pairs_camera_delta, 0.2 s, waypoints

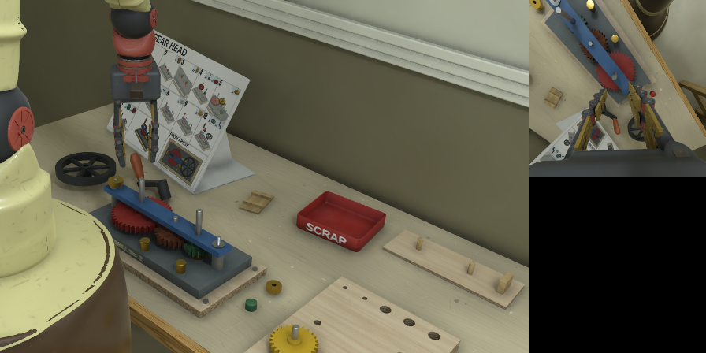R -257 -48 1346, -7 88 48, -97 6 -25, 46. Base. Camera 823, 8 -87 -48

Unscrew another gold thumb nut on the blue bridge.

position x=-39 y=+1 z=+25 rotation rx=+0.0 ry=+3.0 rz=+2.5 | base forward=+0 left=+0 turn_left=+0.0
